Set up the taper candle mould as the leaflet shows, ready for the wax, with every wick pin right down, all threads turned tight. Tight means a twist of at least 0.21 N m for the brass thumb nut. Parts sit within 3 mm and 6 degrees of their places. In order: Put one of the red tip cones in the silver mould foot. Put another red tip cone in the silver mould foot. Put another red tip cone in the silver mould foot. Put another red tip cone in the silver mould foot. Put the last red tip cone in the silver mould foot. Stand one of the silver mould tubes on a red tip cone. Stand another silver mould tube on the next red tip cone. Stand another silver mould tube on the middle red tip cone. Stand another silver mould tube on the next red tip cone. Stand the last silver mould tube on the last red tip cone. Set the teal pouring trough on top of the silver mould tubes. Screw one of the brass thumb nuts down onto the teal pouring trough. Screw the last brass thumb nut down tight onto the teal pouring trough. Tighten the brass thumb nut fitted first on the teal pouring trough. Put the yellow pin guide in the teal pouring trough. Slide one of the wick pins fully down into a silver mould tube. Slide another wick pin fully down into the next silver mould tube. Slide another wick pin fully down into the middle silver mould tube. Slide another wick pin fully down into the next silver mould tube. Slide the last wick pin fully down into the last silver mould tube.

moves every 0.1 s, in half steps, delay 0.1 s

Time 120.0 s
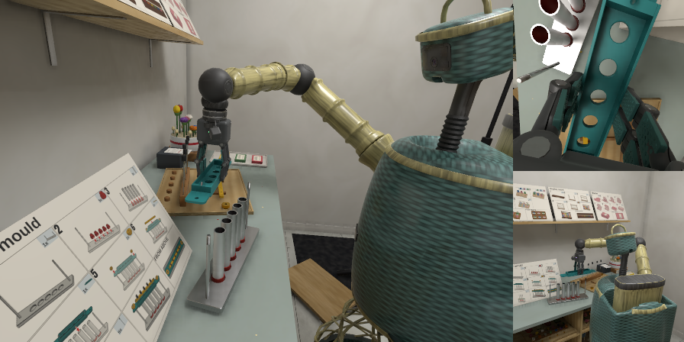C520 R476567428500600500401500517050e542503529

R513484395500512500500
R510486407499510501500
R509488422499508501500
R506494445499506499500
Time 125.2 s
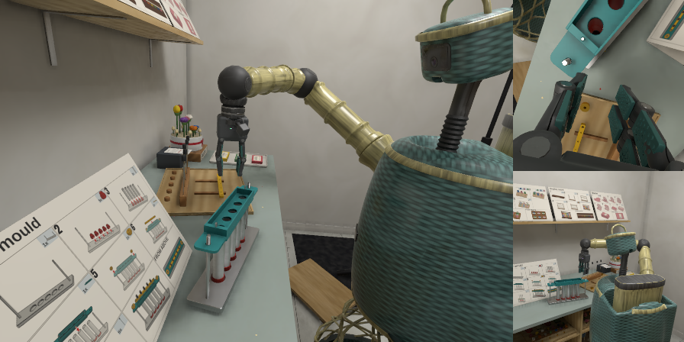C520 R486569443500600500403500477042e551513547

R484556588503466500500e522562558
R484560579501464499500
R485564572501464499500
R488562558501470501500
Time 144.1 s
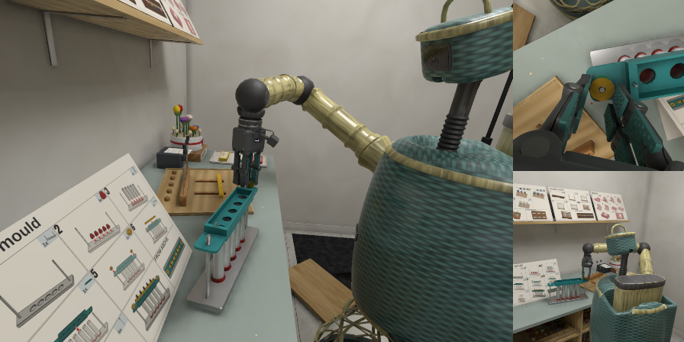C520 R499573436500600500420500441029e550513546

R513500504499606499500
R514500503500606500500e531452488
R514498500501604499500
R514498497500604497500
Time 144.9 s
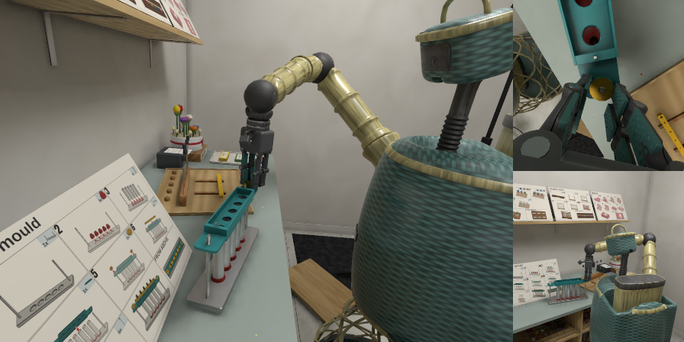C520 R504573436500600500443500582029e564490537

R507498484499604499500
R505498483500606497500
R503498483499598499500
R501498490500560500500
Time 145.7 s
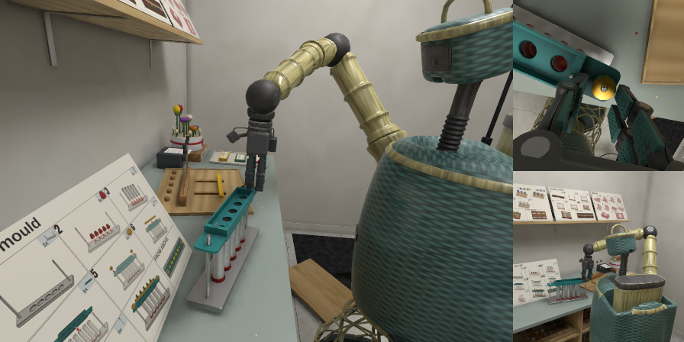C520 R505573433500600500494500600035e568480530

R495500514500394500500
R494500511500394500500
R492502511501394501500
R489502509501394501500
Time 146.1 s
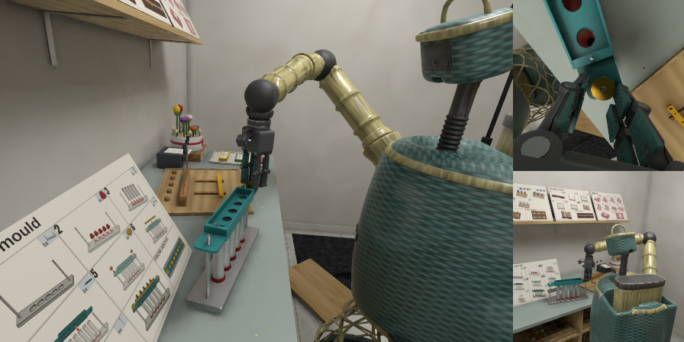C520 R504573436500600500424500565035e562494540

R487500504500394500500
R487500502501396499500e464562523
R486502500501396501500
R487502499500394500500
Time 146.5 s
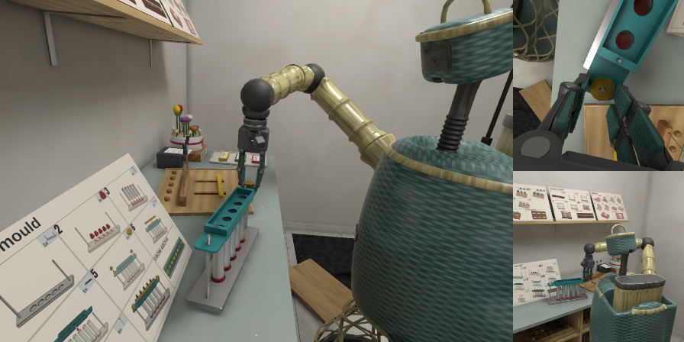C520 R501573437500600500400500492035e554507545

R487500496500394500500
R487500493501396501500
R490500490501396501500
R493500487503394500500e465548499
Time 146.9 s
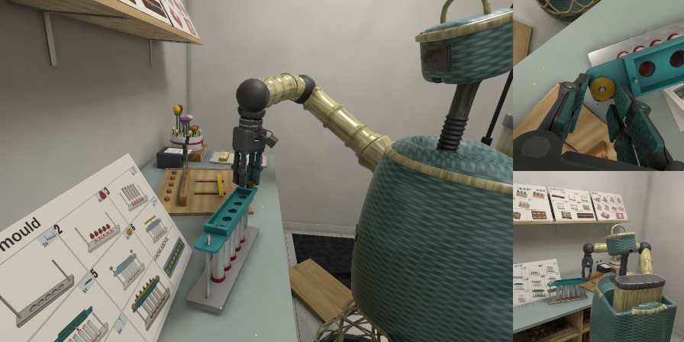C520 R498573436500600500436500423035e548517546

R494502489503402500500
R497502492500438500500
hold
hold
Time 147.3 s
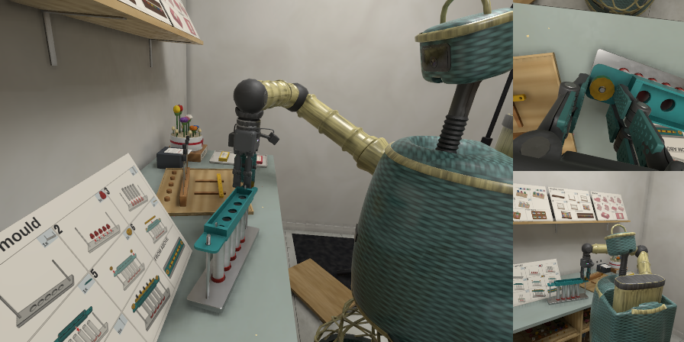C520 R498573434500600500479500402035e543523546

R500500500
R500500500500508500490
R501500504500544500500
R506500508500584500500
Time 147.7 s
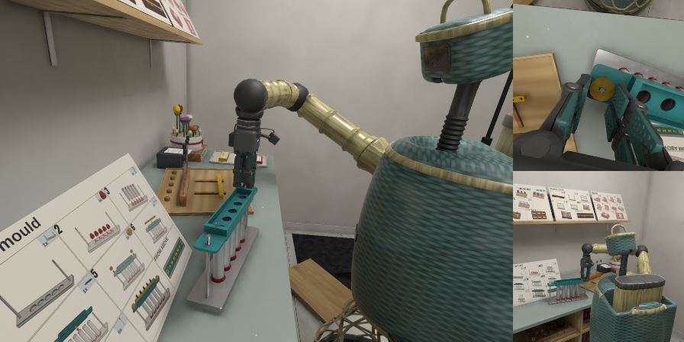C520 R498573435500600500465500406029e544521546

R507500510500602500500
R511498508500604500500
R513498507499606499494e530456498
R513498504499606499500
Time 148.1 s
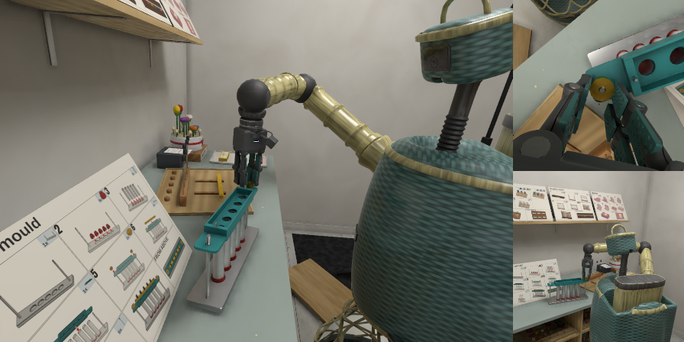C520 R499573437499600500409499458029e551511546

R516498501500606497500
R516498498500606497500
R516498496499604499500
R514498494499604499500
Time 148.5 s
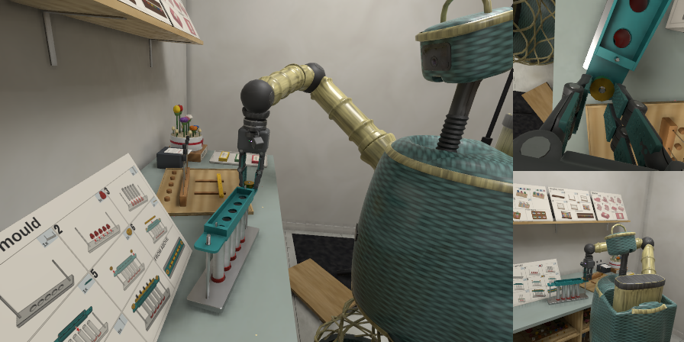C520 R502573437500600500406500535029e558500543

R513498490499604499500
R511498489500606497500
R508498486500606497500
R507498484500604500500
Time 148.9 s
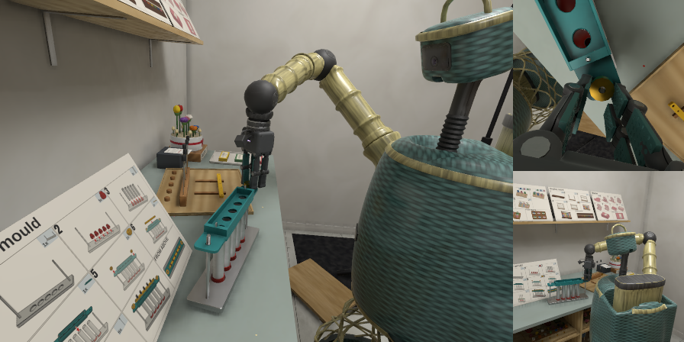C520 R504573435500600500460500592029e565487535

R505498483500604500500
R503498483500598500500
R503498489500562500500
R503496494500514500510
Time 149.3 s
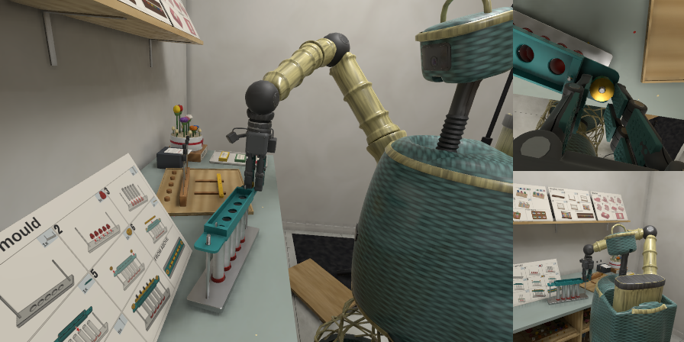C520 R505573433500600500524500597029e571475525

R503498503500458500507
R502498507500416500500
R499500513500398500500
R495500514500394500500
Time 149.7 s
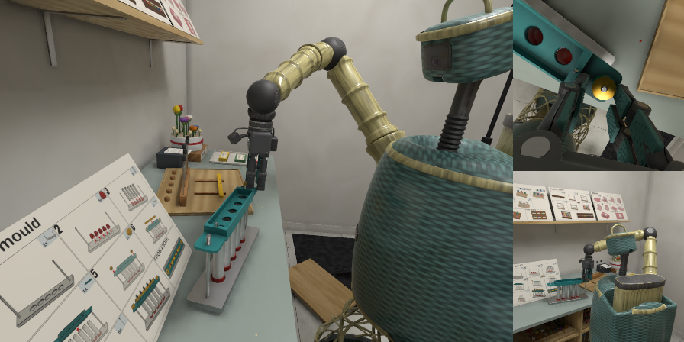C520 R505573434499600500474500597036e566484533

R493500513501394499500
R490502510501394499500e464568540
R489502509500394500500e465568536
R489500506501394501500e468560527
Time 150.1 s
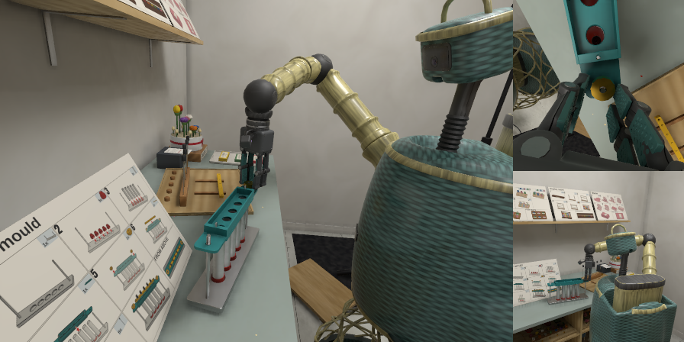C520 R503573437500600500413500549036e559498542

R487500502501396501500e466556520
R486502500500396500500
R484502499500394500500
R487500496501394501500
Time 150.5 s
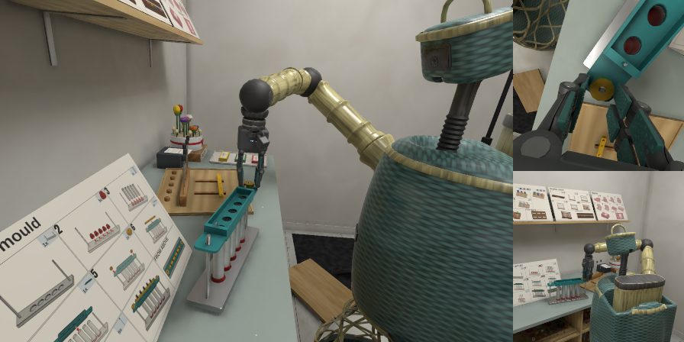C520 R500573437500600499404500472036e552510546

R489500492501394501500
R490500490503396500500
R491500489501396501500e466548498
R496500487500402500500e467550499
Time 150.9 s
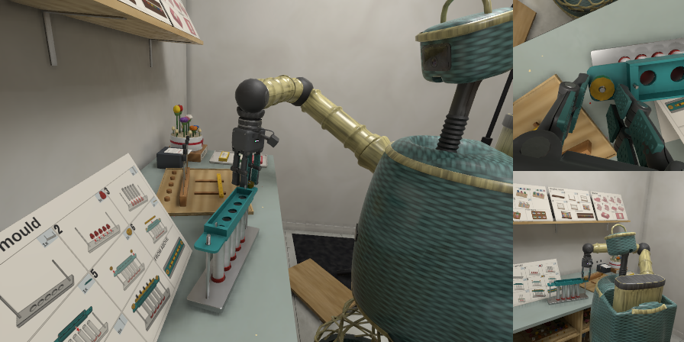C520 R498573435500600500452500412036e545520546

R498502493501438499500
R500502497500484500489
R503500503500540500500
R504500510500584500500
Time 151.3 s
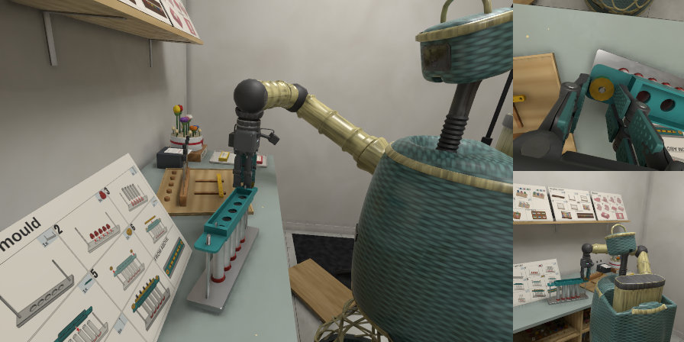C520 R498573435500600500466500406029e544522546

R507500510500604500500
R510500510500608500500
R513498507500606500494
R513498504500606500500
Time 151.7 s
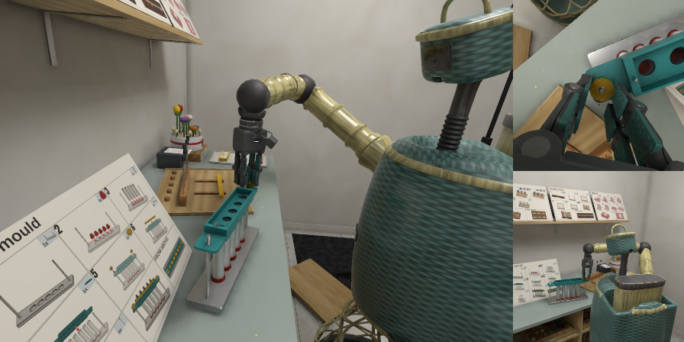C520 R500573437499600500409499458029e551511546

R514498503499606499500e531454491
R514498500499606499500
R514498497499604499500
R514498494500604497500
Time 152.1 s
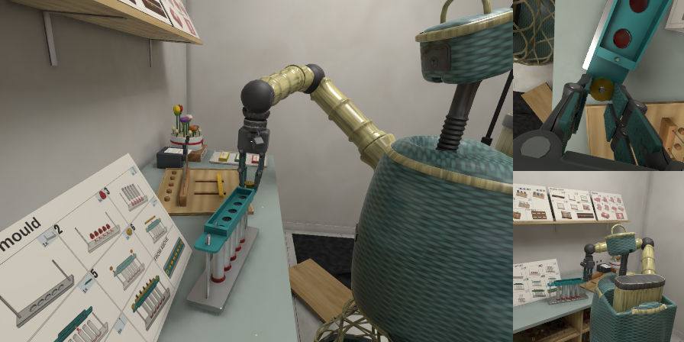C520 R502573437499600500406499535029e558501543

R513498490500606497500
R511498489499606499500
R510498487500604500500
R508498486500604500500
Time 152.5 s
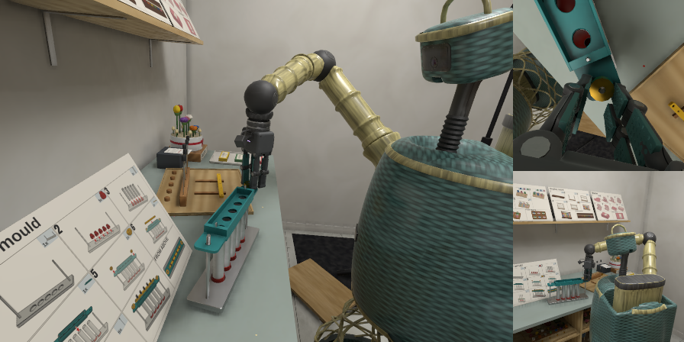C520 R504573435500600500459500591029e565488536

R505498483499606499500
R504498484499598499500
R503498489500560500500
R503498494500514500510
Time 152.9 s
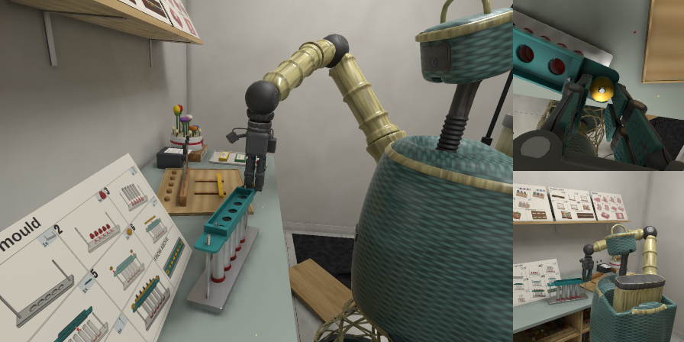C520 R504573433499600500524500597029e570476526

R504498501500460500507
R503498508500416500500
R497500514501396499500
R495500514501394499500
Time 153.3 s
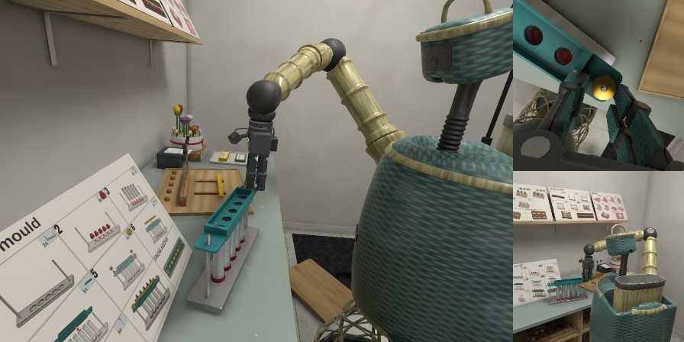C520 R505573434500600500474500597036e566485534

R493500510500394500500
R492502509500394500500
R489502509501394501500e464566534
R487500507501394501500
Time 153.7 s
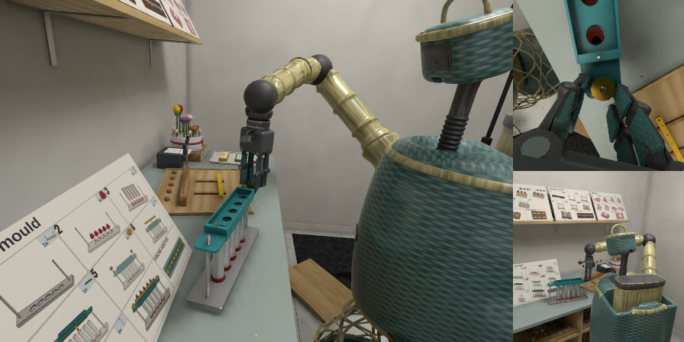C520 R503573436500600500413500549036e559498542

R487500504501396499500
R487500502501396499500
R486502497501394501500
R486502495501394501500
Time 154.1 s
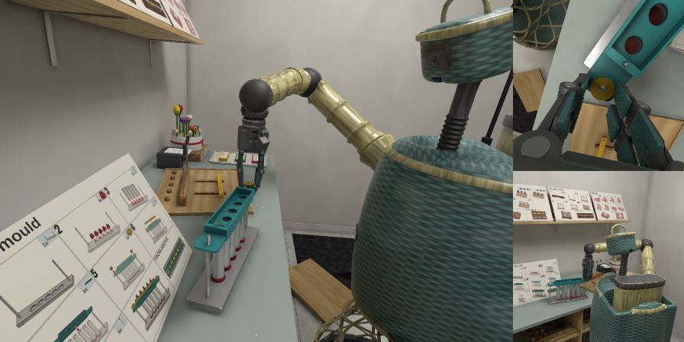C520 R500573437500600500404500472036e552510546

R489500492500396500500e465552505
R490500490500396500500e465554502
R491502489501394501500
R494500489501402501500
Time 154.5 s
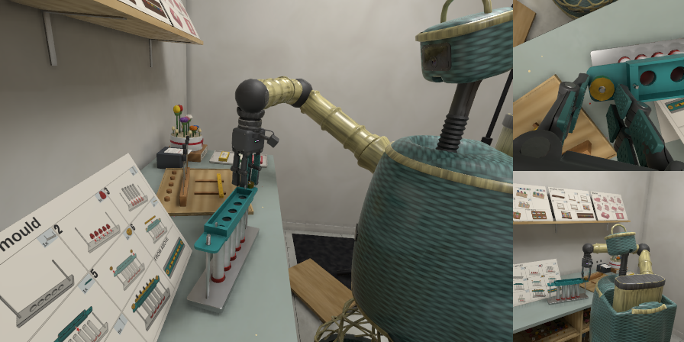C520 R498573435500600500453500412036e545521546

R497500492501438501500
hold
hold
hold
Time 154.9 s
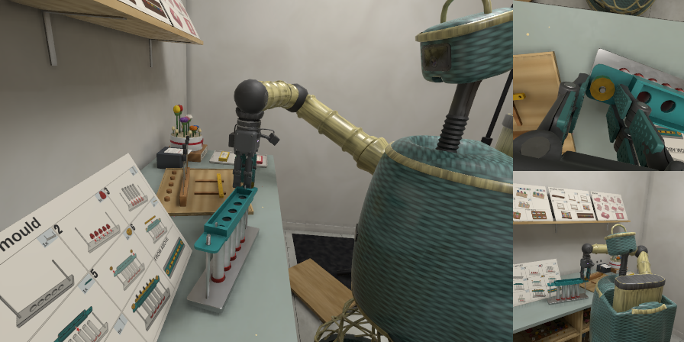C520 R497573434499600500478500402036e543524546

R501500504499544499489
R506500508499588499500
R510496510500604500500e530456501
R511496508500606500500e530458501
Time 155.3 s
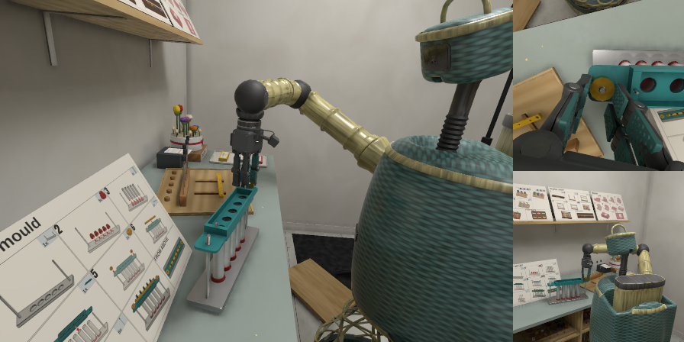C520 R498573436499600500433500426029e547518546

R513496507499606499500
R514496503499606499494
R516496501499606499500
R516496498499606499500
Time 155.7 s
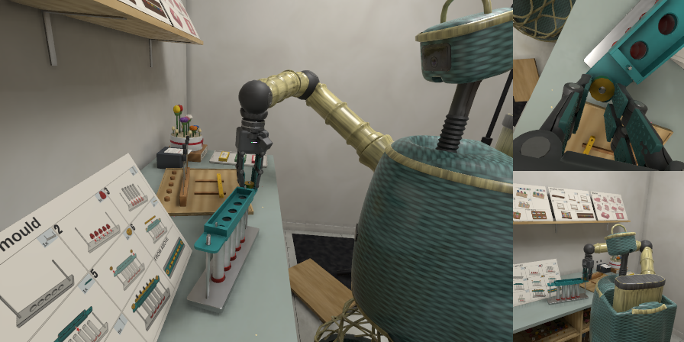C520 R501574437499600500400499496029e554507545

R516496496499606499500
R515496493499604499500
R513496490499604499500
R511496489499606499500
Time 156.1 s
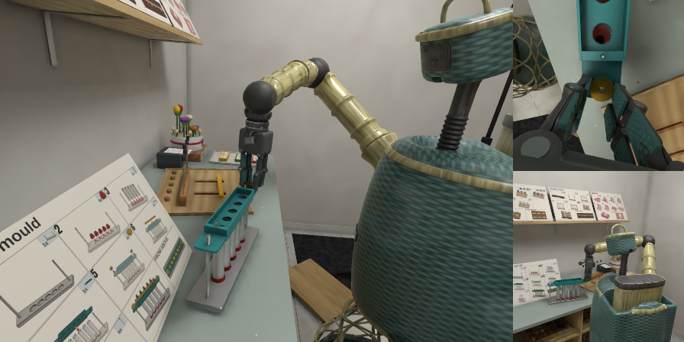C520 R503574436499600500427499569029e561495540

R511496486499606499500
R508496486499604499500
R505496483499604499500
R504496484500598500500
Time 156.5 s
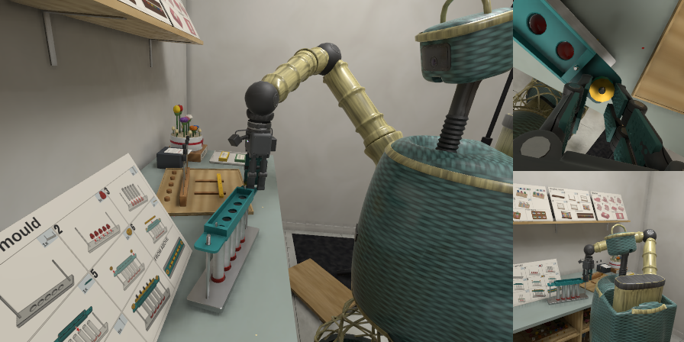C520 R505574434500600500498500600029e567481531

R503496489500562500500
R503494494500514500510
R503494503500458500507
R503494508500416500500
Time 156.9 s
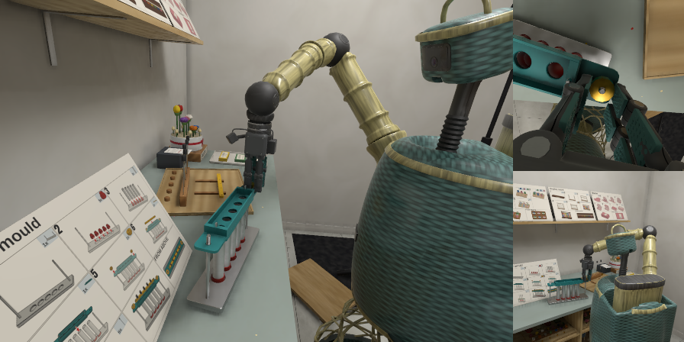C520 R505573433500600501512499599036e569478528

R499498513500396500500
R495504514500394500500
R492502511500394500500e465570547
R492500509500394500500e465568541
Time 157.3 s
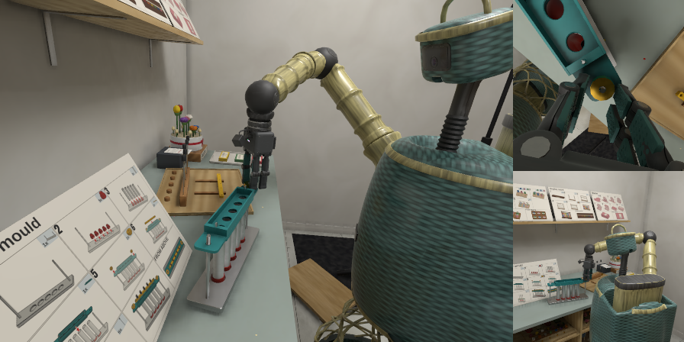C520 R504573435500600500438500579036e562492539

R489502509500396500500e468562533
R489502506501396501500e468558524
R489500503501394501500
R486500500501394499500
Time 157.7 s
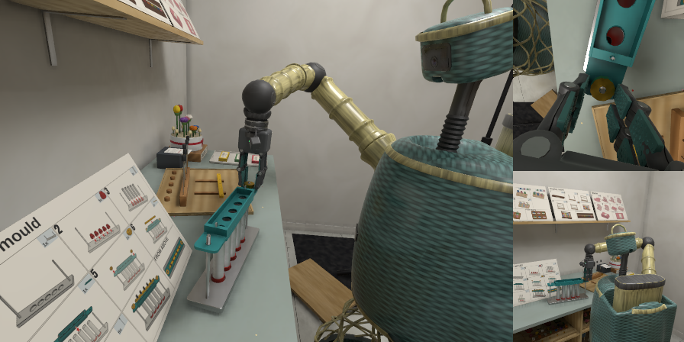C520 R502573437499600500401499511036e555505545

R484502499501394499500
R486502495501394501500
R490500493501396501500e468550505
R491500492501396501500e466550500
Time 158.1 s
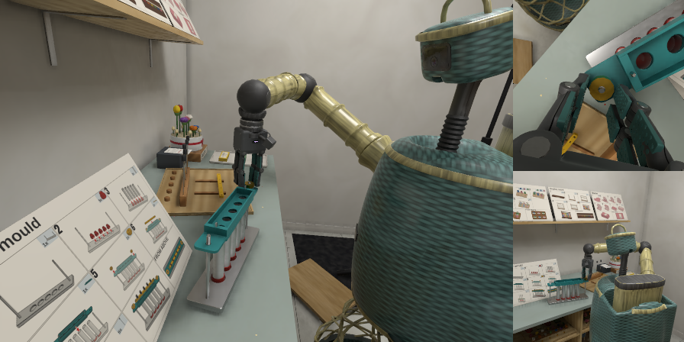C520 R499573436500600500422500437036e548516547

R491502489500394500500e467548499
R493500487500402500500e470542496
R497500492501440501500
R500500497501486501489
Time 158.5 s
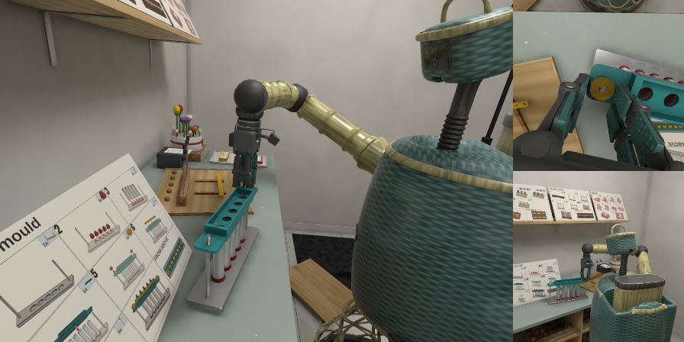C520 R497573434500600500477500403036e542524546

R504500504500540500500
R506500508499584499500
R507500510499602499500
R510500510500606500500
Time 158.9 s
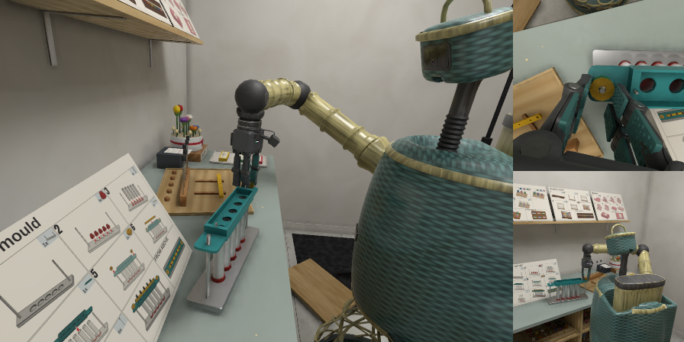C520 R498573436500600500433500426029e547518547

R513500507500606500494
R513498504499606499500e530456495
R514498503499606499500
R514498500499606499500
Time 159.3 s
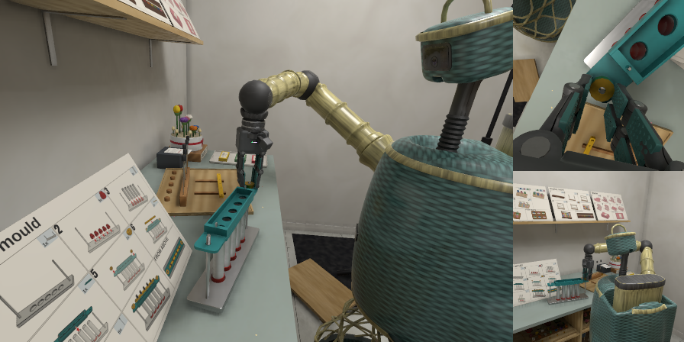C520 R501574437500600500400500496029e554508546

R514498497500606497500
R514498494500604497500
R513498490500604500500
R511498489500604500500
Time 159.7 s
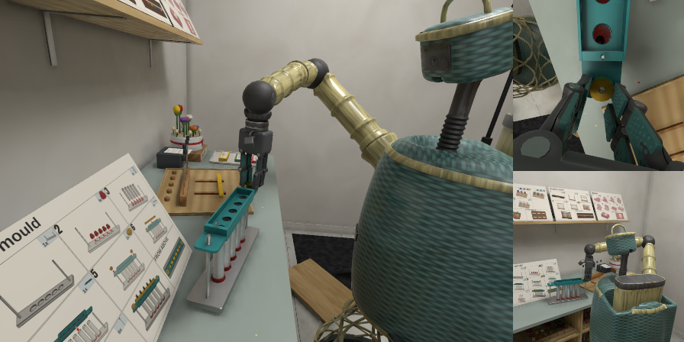C520 R504574436500600500427500569029e560495541

R510498487499606499500
R507498484499606499500
R505498483499606499500
R503498483500598500500
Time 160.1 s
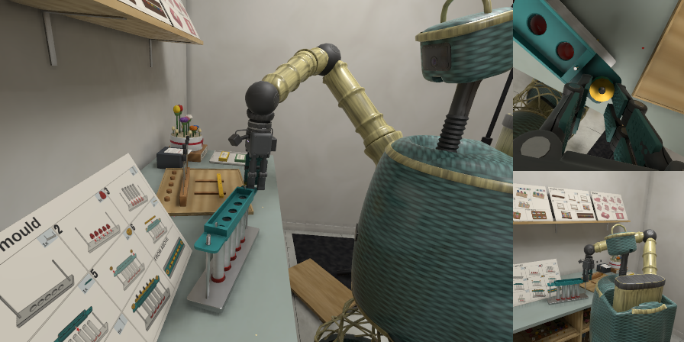C520 R505574434500600500499500600029e567482531

R503496489500560500500
R503496494500520500500
hold
hold
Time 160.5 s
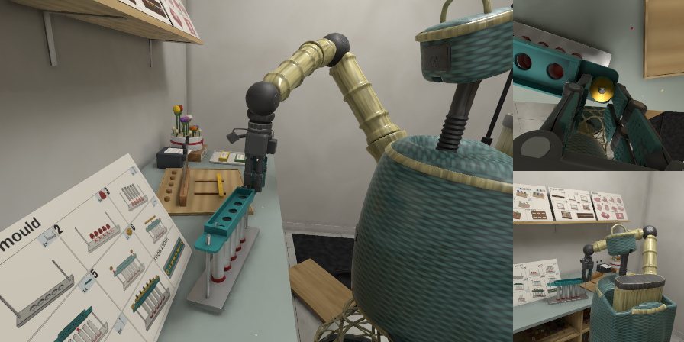C520 R505574433499600500526500597029e570477526

R501496496499500499510
R501494496499500499508
R501494496500498500500
hold
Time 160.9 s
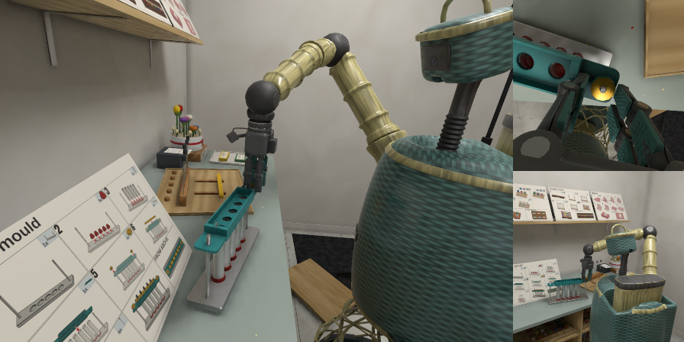C520 R505573432500600500526500597037e570477526

hold
hold
hold
R500470503
R496442510500496500505
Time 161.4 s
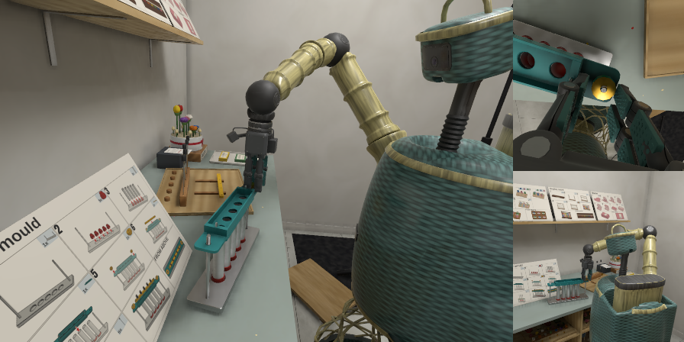C520 R505571432500600500525500597037e570476527

R483434531499486501500e522512535
R471444556497476500500e516532555
R461462577496468501500
R457478584497464503500
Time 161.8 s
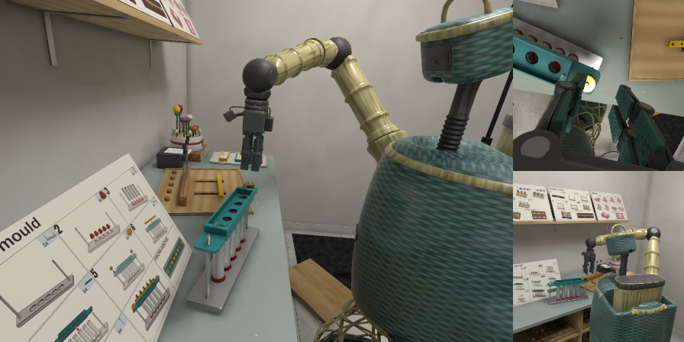C520 R499559443499600498509502600042e575482537

R459492583497462503500
R460502578497462503500
R463510575496462504500
R466514573497462506500
